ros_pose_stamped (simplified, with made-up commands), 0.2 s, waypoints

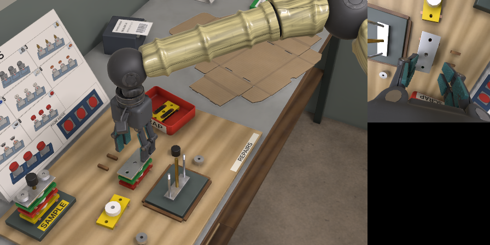R 786 75 885, 0 0 -100, 95 31 0, 58. Camera 46 577 1774, 55 -49 -68, -67 -74 -1
pose: {position: {x: 0.7859, y: 0.0746, z: 0.8847}, orientation: {x: -0.586, y: -0.810, z: -0.002, w: 0.001}}
gripper: {position: 0.0582}

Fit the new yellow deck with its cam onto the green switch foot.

pose: {position: {x: 0.7583, y: 0.1210, z: 0.8837}, orientation: {x: -0.568, y: -0.823, z: -0.001, w: 0.001}}
